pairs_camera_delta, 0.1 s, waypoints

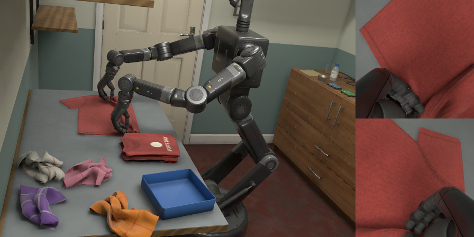R -365 -108 2011, 27 84 47, -94 34 -7, 3, tips 15 39 122, 21 56 125, 4 58 125, -13 58 122, -29 62 110. L -235 40 1723, 39 79 48, 89 -45 1, 0, tips 11 -47 121, 21 -51 123, 4 -59 125, -13 -62 123, -29 -60 110. Base. Camera 784, 13 -91 -40

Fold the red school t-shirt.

R: position x=-4 y=-3 z=-3 grip=+27 thumb thumb_x=+0 thumb_y=-16 thumb_z=+2 index index_x=+0 index_y=+14 index_z=+0 middle middle_x=+0 middle_y=+12 middle_z=+0 ring ring_x=+0 ring_y=+12 ring_z=-1 little little_x=+1 little_y=+11 little_z=-1 | L: position x=-4 y=-3 z=-2 rotation rx=-0.3 ry=-0.2 rz=+0.3 grip=+30 thumb thumb_x=+4 thumb_y=+23 thumb_z=+4 index index_x=+0 index_y=-18 index_z=+2 middle middle_x=+0 middle_y=-10 middle_z=+0 ring ring_x=+1 ring_y=-8 ring_z=-2 little little_x=+1 little_y=-11 little_z=-1 | base forward=+0 left=+0 turn_left=+0.0
